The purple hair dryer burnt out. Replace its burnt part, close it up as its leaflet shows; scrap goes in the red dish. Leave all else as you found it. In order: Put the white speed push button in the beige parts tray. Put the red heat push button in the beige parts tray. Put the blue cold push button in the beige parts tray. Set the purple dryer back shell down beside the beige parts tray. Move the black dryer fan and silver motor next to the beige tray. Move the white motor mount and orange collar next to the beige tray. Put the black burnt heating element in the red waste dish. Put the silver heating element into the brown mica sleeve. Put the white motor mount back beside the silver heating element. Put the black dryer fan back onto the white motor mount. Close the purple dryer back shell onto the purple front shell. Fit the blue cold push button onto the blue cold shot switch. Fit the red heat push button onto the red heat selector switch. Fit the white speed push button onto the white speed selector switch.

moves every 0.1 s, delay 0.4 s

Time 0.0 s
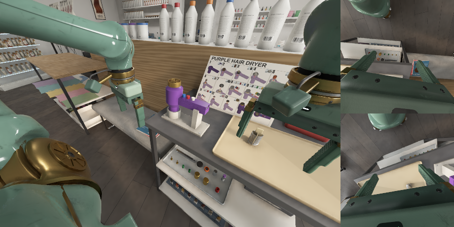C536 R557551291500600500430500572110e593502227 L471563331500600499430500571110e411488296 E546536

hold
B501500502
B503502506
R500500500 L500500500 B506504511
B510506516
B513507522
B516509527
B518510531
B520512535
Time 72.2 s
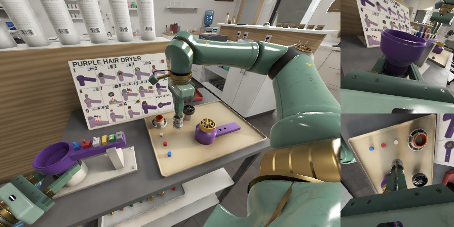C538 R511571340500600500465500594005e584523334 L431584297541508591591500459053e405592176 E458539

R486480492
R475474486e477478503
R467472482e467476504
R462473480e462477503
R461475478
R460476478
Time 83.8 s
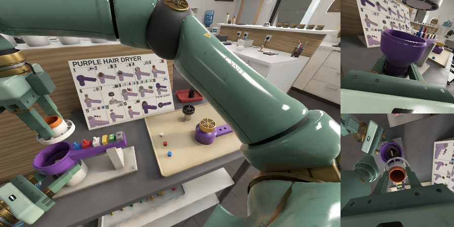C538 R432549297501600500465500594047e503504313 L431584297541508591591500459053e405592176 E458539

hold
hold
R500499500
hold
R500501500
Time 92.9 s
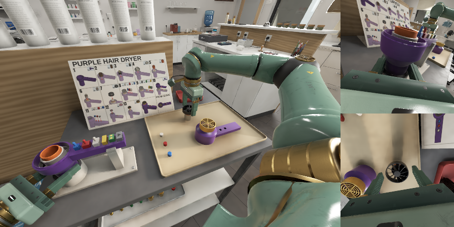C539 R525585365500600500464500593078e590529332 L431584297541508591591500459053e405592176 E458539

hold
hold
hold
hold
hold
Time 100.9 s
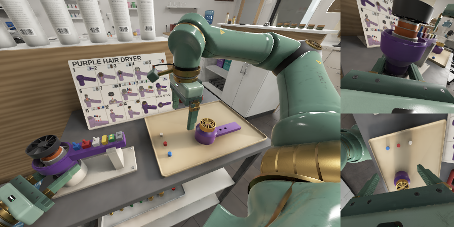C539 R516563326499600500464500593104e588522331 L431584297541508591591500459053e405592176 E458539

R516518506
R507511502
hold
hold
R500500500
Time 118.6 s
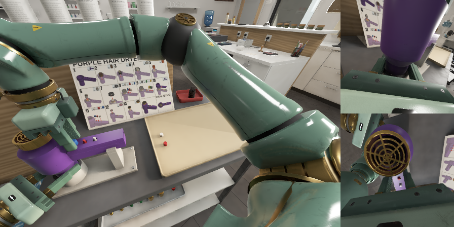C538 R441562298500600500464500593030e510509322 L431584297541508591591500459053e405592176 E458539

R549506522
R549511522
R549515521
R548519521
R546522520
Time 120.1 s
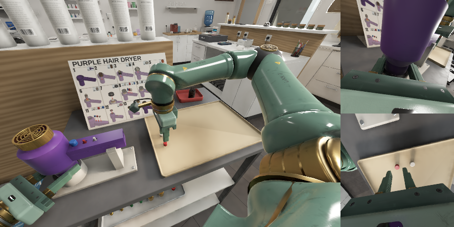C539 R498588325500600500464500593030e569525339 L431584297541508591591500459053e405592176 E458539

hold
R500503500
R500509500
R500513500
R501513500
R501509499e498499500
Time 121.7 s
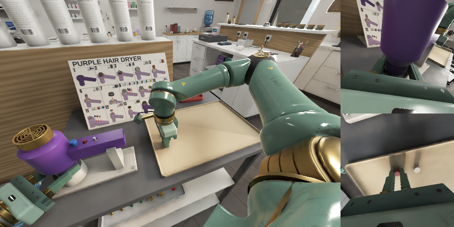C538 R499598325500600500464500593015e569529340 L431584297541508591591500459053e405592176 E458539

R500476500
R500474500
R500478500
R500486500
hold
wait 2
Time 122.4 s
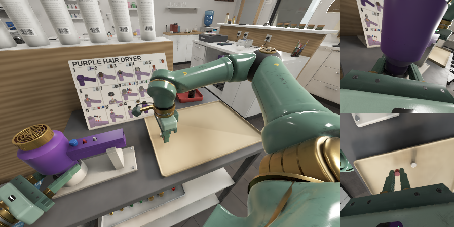C538 R499589325500600500464500593015e570526339 L431584297541508591591500459053e405592176 E458539

hold
R497488498
R493476496
R484468493
R475466489
R469467486e466475497
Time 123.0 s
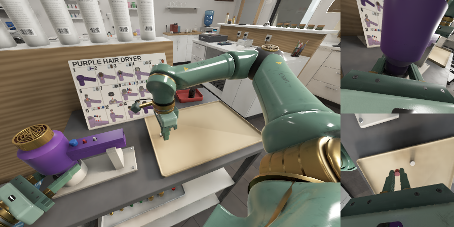C538 R498586325500600500464500593015e570525339 L431584297541508591591500459053e405592176 E458539

R465470484e462476495
R463473483
R461476482
R460480481
R459482481
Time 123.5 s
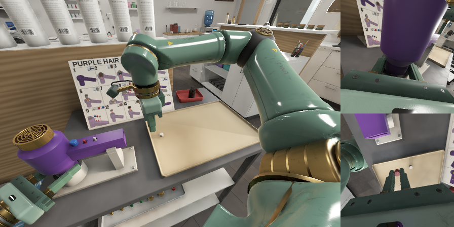C538 R484567318500600500464500593015e554513337 L431584297541508591591500459053e405592176 E458539

R458485481
R457488480
R459495481
R464502484
R476510490
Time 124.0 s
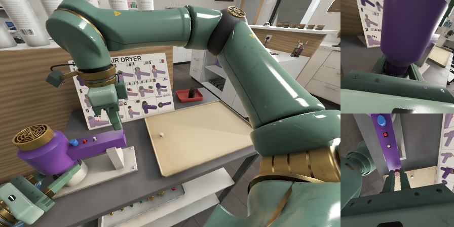C538 R464557308501600500464500593015e536506333 L431584297541508591591500459053e405592176 E458539

R489514496
R497510499
hold
hold
hold
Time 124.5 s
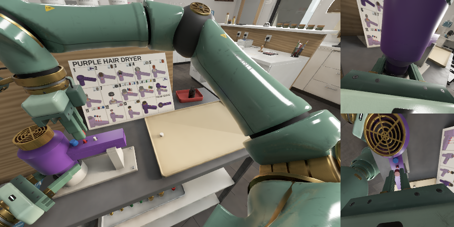C538 R447558300501600500464500593015e516505324 L431584297541508591591500459053e405592176 E458539

R500504501
R500509501
R500510500
R501509500
R501506500
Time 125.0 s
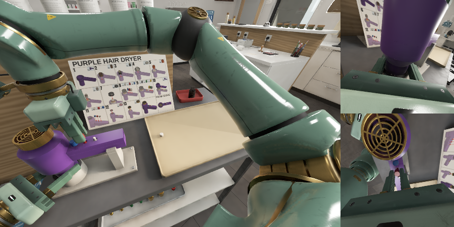C538 R446559299500600500464500593015e515507324 L431584297541508591591500459053e405592176 E458539

hold
R500503500
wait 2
R500500500
R500497500
hold
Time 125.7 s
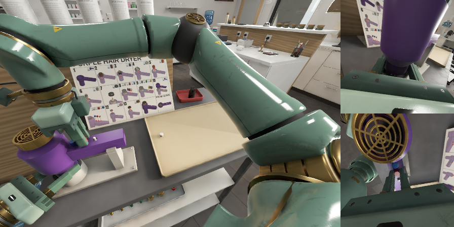C538 R446563300500600500464500593015e515509325 L431584297541508591591500459053e405592176 E458539

hold
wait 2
R500493500
R500488500
R501491499
hold
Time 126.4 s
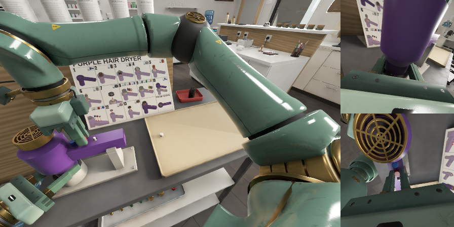C538 R446562300500600500464500593015e515508325 L431584297541508591591500459053e405592176 E458539

hold
hold
R500504500
R500509500
R500511500
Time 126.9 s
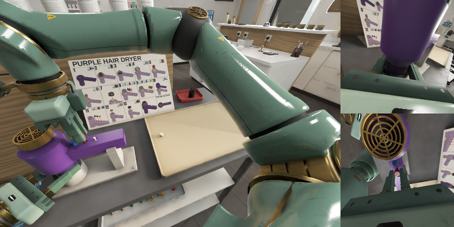C538 R446559300500600500464500593015e515506324 L431584297541508591591500459053e405592176 E458539

R500510500
R500506500
hold
hold
R500500500
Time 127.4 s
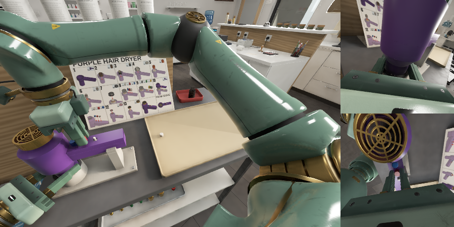C538 R446563300500600500464500593015e515508325 L431584297541508591591500459053e405592176 E458539

R500497500
hold
hold
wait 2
R501493500
R501488500
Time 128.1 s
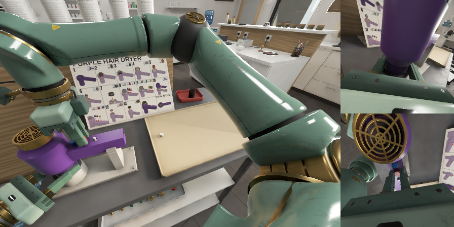C538 R446563300500600500464500593015e515508325 L431584297541508591591500459053e405592176 E458539

R500491500
hold
hold
hold
R501504499
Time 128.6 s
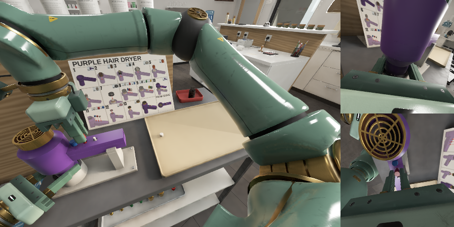C538 R446559300500600500464500593015e515507324 L431584297541508591591500459053e405592176 E458539

R501509499
R500511500
R500510500
hold
R500503500
hold
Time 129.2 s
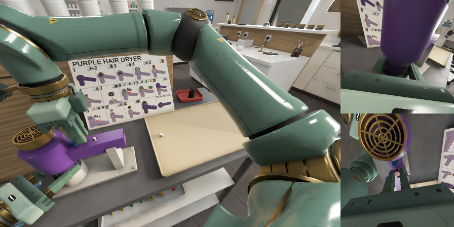C538 R446562300500600500464500593015e515508325 L431584297541508591591500459053e405592176 E458539

hold
R500500500
R500497500
hold
hold
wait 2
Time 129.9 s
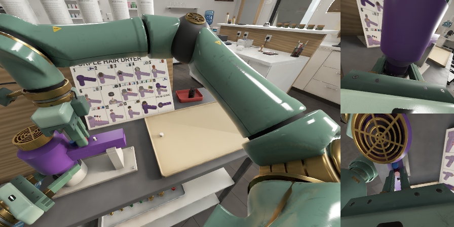C538 R446563300500600500464500593015e515509325 L431584297541508591591500459053e405592176 E458539

R501493500
R501488500
R500491499
hold
hold
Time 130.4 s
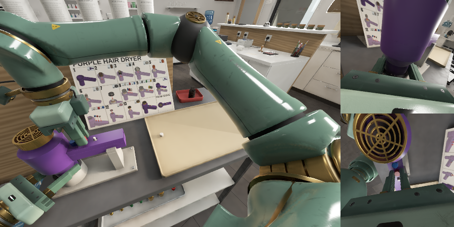C538 R446562300500600500464500593015e515508325 L431584297541508591591500459053e405592176 E458539

hold
R500504500
R500509500
R500511500
R501510500
R501506500
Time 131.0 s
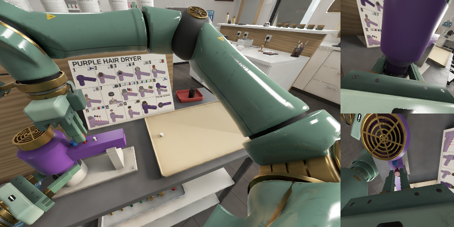C538 R446559300500600500464500593015e515506324 L431584297541508591591500459053e405592176 E458539

hold
hold
R500500500
R500497500
hold
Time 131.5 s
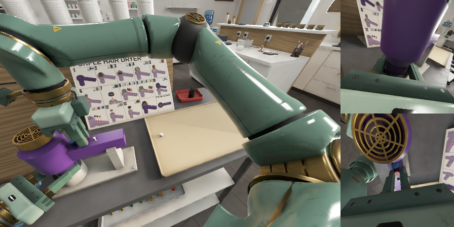C538 R446563300500600500464500593015e515509325 L431584297541508591591500459053e405592176 E458539

hold
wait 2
R500496500
R500493500
R500492500
R500493500
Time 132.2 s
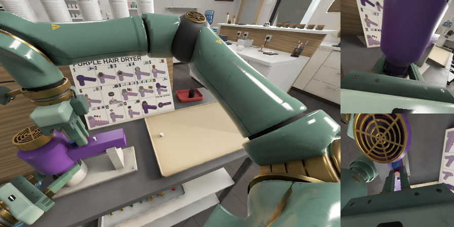C538 R446562300500600500464500593015e515508325 L431584297541508591591500459053e405592176 E458539

hold
hold
hold
hold
hold
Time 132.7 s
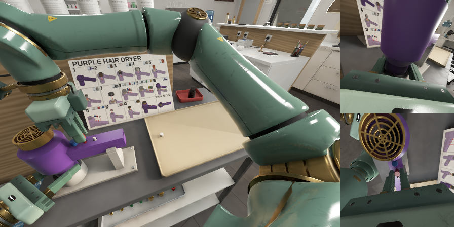C538 R446560300500600500464500593015e515507324 L431584297541508591591500459053e405592176 E458539

R501500499
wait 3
R501502500
R501505500
R500507500
R500506499
R500504499
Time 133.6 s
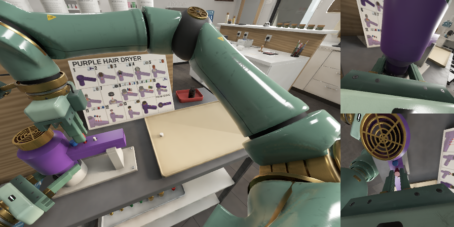C538 R446559300500600500464500593015e515506324 L431584297541508591591500459053e405592176 E458539

hold
hold
hold
R500501500
R500503500
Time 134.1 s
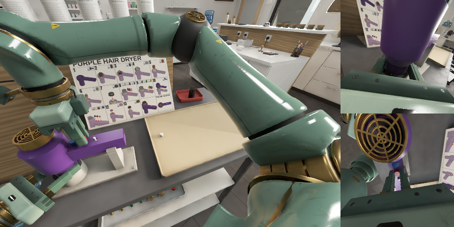C538 R446562300500600500464500593015e515508325 L431584297541508591591500459053e405592176 E458539

R501504500
R501505500
hold
hold
hold
R500503500
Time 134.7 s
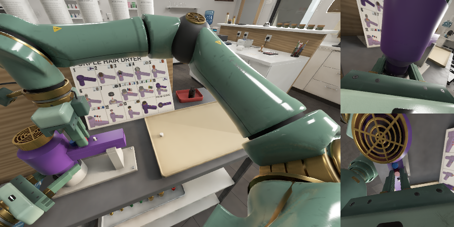C538 R446563300499600500464500593015e515509325 L431584297541508591591500459053e405592176 E458539

R500501500
R500499500
R501498500
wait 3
R500498499500500500515
hold
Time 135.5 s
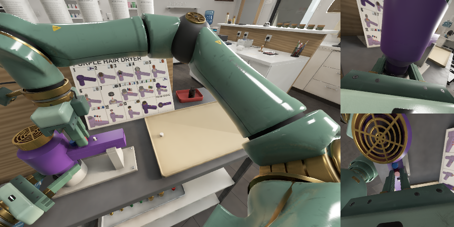C538 R446563300500600500464500593015e515508325 L431584297541508591591500459053e405592176 E458539

R500499500
hold
R502494501
R504483502
R512480509
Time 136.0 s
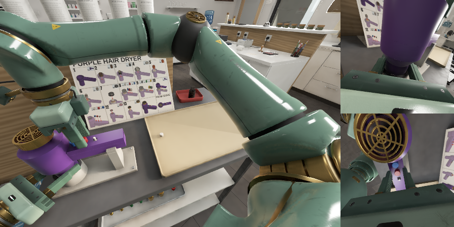C538 R446562300500600500464500593030e515508325 L431584297541508591591500459053e405592176 E458539

R525486519
R535498526
R539509528
R539518528
R538523528
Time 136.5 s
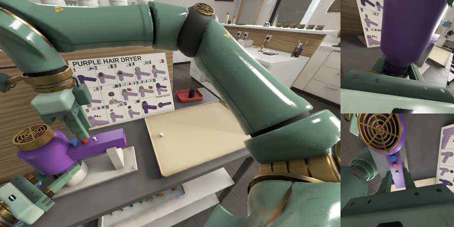C538 R450556303500600500464500593030e518505325 L431584297541508591591500459053e405592176 E458539

R538525527
R536527526
R535529525
R534531524
R532533523
